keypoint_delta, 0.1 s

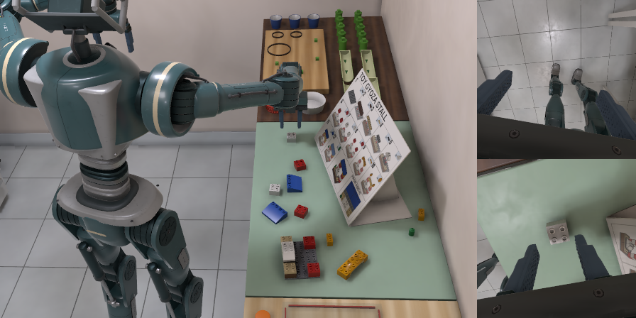R 105 1188 1545, 0 100 -1, 100 0 -7, 47. L -458 904 1637, 0 100 0, 93 0 -38, 110. Base. Camera 1257, -4 65 76, 100 6 0

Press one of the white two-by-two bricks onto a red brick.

R500500500 L500500500
